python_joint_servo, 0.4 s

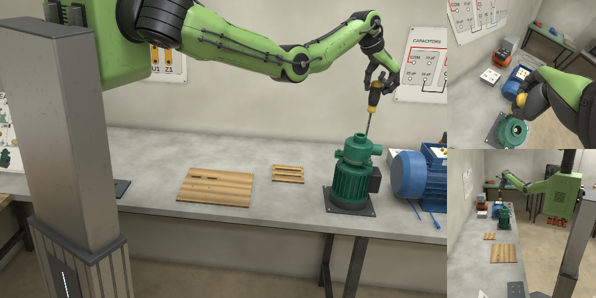R joints 60 25 49 -82 44, 697 -449 385, 10 19 -98, 51 -85 -11, 34, tips 15 22 125, 24 69 125, 6 73 126, -10 42 57. Torso joints 923. Base. Camera -530 -760 767, 72 52 -46, 60 -80 2
arm.servo_j([1.046, 0.443, 0.861, -1.430, 0.768])
arm.gripper.move(0.034)
arm.move_thumb(0.015, 0.022, 0.125)
arm.move_index(0.024, 0.069, 0.125)
arm.move_middle(0.006, 0.073, 0.126)
arm.move_ring(-0.010, 0.042, 0.057)
torso.move(0.923)
base.move(0.000, 0.000, 0.000)

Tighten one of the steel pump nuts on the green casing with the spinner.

arm.servo_j([1.117, 0.407, 0.749, -1.347, -0.092])
arm.move_index(0.024, 0.071, 0.125)
arm.move_middle(0.006, 0.071, 0.126)
arm.move_ring(-0.010, 0.040, 0.065)
